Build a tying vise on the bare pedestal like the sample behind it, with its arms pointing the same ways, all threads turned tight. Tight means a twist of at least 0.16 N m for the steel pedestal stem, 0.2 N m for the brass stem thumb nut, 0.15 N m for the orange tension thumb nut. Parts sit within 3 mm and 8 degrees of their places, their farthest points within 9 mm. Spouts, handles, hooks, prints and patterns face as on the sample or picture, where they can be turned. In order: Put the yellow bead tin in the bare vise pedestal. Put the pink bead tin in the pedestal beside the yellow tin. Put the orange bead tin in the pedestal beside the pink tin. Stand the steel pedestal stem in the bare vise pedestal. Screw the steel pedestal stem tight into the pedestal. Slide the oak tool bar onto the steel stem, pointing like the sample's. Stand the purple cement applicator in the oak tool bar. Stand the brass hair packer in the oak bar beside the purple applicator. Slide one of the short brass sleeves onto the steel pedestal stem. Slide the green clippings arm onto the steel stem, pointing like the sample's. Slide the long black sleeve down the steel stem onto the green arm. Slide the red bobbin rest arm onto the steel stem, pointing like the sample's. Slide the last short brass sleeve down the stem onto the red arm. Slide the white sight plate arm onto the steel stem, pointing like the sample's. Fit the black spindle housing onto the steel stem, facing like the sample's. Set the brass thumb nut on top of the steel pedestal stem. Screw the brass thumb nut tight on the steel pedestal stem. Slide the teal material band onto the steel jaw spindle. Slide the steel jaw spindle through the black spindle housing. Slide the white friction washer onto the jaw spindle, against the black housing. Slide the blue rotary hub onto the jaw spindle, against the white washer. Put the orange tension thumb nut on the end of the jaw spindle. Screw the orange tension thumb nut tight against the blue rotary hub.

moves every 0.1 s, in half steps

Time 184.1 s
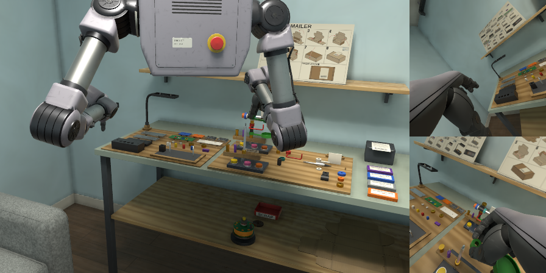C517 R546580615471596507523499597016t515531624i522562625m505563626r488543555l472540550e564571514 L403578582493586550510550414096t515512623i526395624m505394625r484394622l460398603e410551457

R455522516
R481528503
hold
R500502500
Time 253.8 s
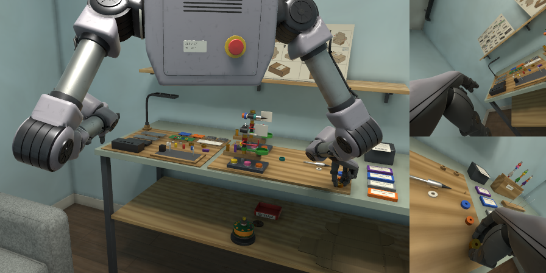C517 R631634565500600500589500546019t515528624i522562625m505562625r489540565l473537559e600559476 L412578547494586550510550414096t515512623i526395624m505394625r484394622l460398603e419550421

Rt501510498i500497499r500500497l500500497
Rm500495498r500500497
Rt500509498i500496499m500494498r500500497l500500498
Rr500500497l500500498
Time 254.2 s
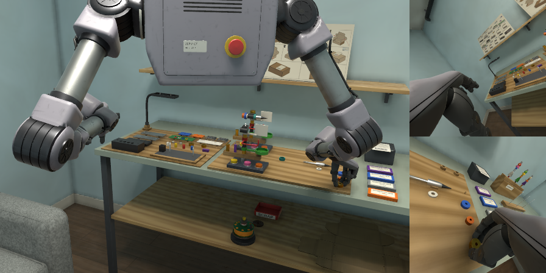C517 R631634565500600500589500546018t515528624i522562625m505562625r489540561l473537556e600559476 L412578547494586550510550414096t515512623i526395624m505394625r484394622l460398603e419550421

Rt500510498r500500497l500500498
Rr500501497l500500498 Lt505497501i500497499m500499500
Lt534476502i501487494m500492499r500497499
Rr500501498l500501498 Lt556446489i502478488m500478495r499488496l499496497
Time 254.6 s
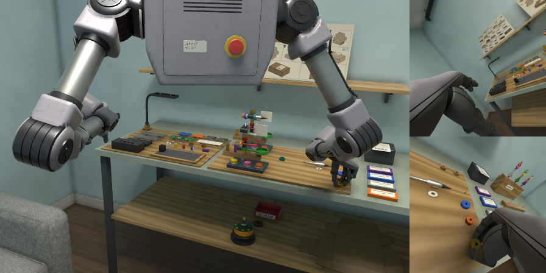C517 R631634565500600500589500546018t515528625i522562625m505562625r488541558l473537554e600559476 L412578547494586550510550414096t537499625i527387621m505388625r484392621l460398603e419550421

Lt552421469i504469477m500465486r498475488l498492495
Lt514413454i503475480m500469484r497473484l497485488
Rr500502499l500501499 Lt485435462i502487487m500481487r498481487l496483485
Li501494494m500490491r499490492l498489490
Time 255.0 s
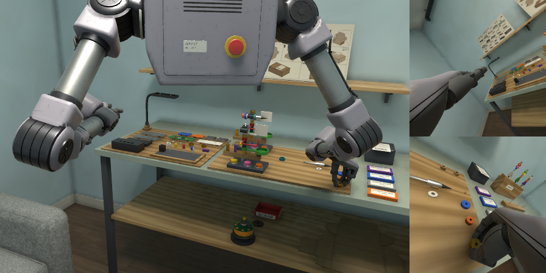C517 R631634565500600500589500546018t515528625i522562625m505562625r488542556l473539552e600559476 L412578547494586550510550414032t566403578i530361602m505353608r481362605l457382591e419550421

Lt489491496i500499498m500496496
Rl500501499 Lt494502505i500503503m500522514r501508506l500501500
Lt492511513i498513511m500580515r505548519l505523515
Lt485516516i498518513m500605476r508592496l514565509
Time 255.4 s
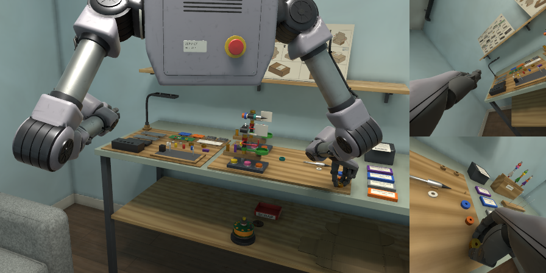C517 R631634565500600500589500546018t515528625i522562625m505562625r488543556l472540551e600559476 L412578547494586550510550414002t554405585i529371611m505407626r484393620l460395599e419550421

Lt477518513i498519512m500577441r507588450l516579475
Lt482513506i498514507r503548441l511555453
Li499507502r500509461
Lt497504501i500501499m500500494l500501485
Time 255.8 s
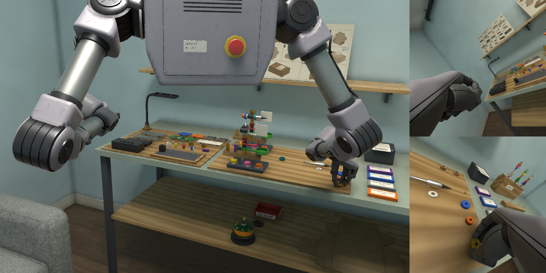C517 R631634565500600500589500546018t515528625i522562625m505562625r488543556l472540551e600559476 L412578547494586550510550414000t534421594i526393624m505460565r489463562l473465559e419550421

Lt499502501i500498498r500500495l500500495
R500492500 Li500497498l500499496
R500476500m500493497 Lt499500500i500496498
R493454507500498500500
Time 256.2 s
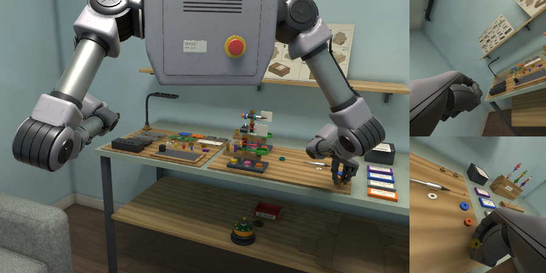C517 R631630565500600500589500546018t515528625i522562625m505562625r488543556l472540551e602558475 L412578547494586550510550414000t533422595i526394624m505460564r489463559l473464555e419550421

R477434517500496500500i500496499
R458428528500492500500t500511497
R435430541500486500500t500512497
R422436549500480502500i500495499m500492497
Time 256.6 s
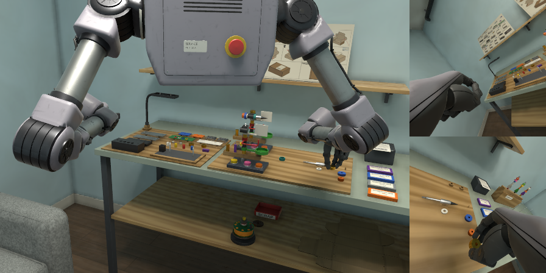C517 R621616572500600500585500552018t515529624i522562625m505562625r488543556l472540551e604557476 L412578546494586550510550414000t532422595i526394624m505460564r489463559l473464554e419550421

R415438554498474502500
R419442555498466500500
R417442555500460500500
R416444552500456500500
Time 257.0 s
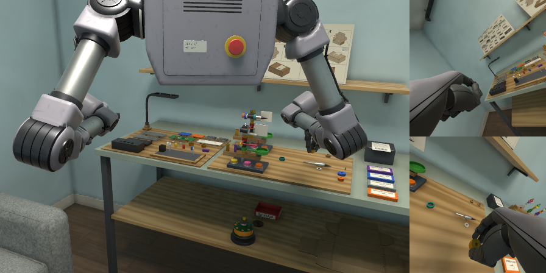C517 R603604583500600500570500572018t515528625i522562625m505562625r488543556l472540551e594563483 L412578547493586550510550414000t532422595i526394624m505460564r489463559l473464554e419550421

R418446553500452500500
R415446556500444502500
R417448555500438502500
R417448555500432502500
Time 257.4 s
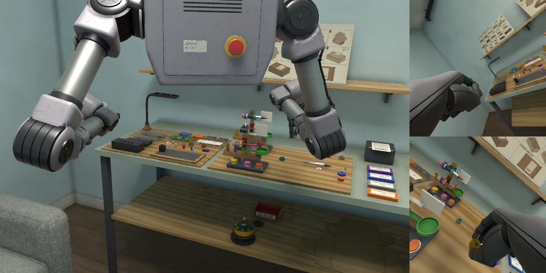C517 R586593594500600499535501594018t515528625i522562625m505562625r488543556l472540551e585568492 L412578547493586550510550414000t532422595i526394624m505460564r489463559l473464554e419550421

R418450553500428500500
R420450553500424500500
R424452550500422502500
R429456546500422502500
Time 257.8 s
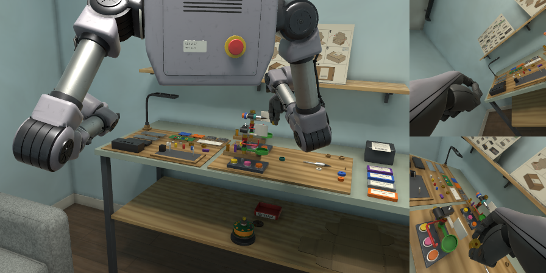C517 R569582605500600499480501598018t515528625i522562625m505562625r488543556l472540551e580568506 L412578546493586550510550414000t532422595i526394624m505460564r489463559l473464554e419550421

R431458545500420502500
R435464541500420502500
R440464540500418502500
R446468537500420502500
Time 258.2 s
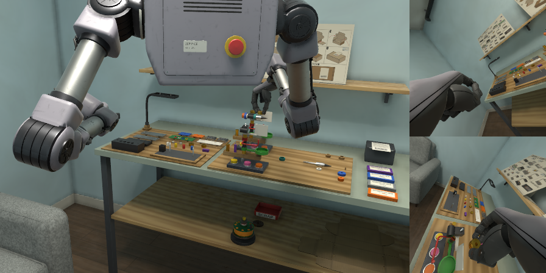C517 R555575613501600500430501571018t515528625i522562625m505562625r488543556l472540551e576563524 L412578547493586550510550414000t532422595i526394624m505460564r489463559l473464554e419550421

R451470533498420502500
R460476527498426502500
R471482520500434502500
R482490510500452500500
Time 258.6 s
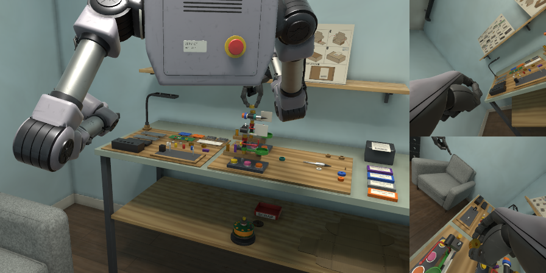C517 R548570619500600499404500528018t515528625i522562625m505562625r488543556l472540551e570554541 L412578547493586550510550414000t532422595i526394624m505460564r489463559l473464554e419550421

R493496503500476500500
hold
R502500500
hold
